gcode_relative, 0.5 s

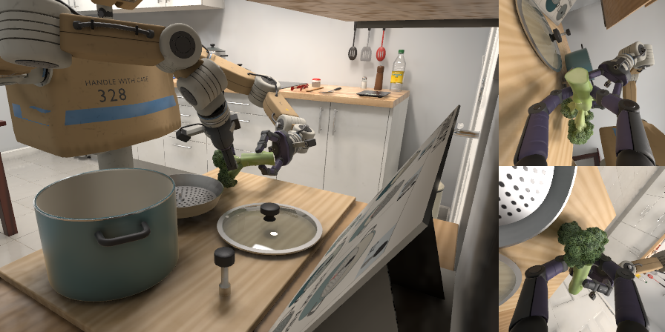R 431 -7 95, -16 62 -77, -58 57 58, 16, tips 0 -17 145, 0 16 145. L 476 46 91, 3 -100 2, -25 1 97, 21, tips 0 18 145, 0 -19 146. Base. Camera 870 -644 341, -50 80 -32, 85 53 2

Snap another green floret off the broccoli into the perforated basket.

T1 G91 G1 X1.4 Y2.8 Z1.2 A3.1 B-2.9 C-3.3 S15.4
T2 G91 G1 X-0.1 Y-0.3 Z0.1 A0.0 B0.0 C0.0 S6.4
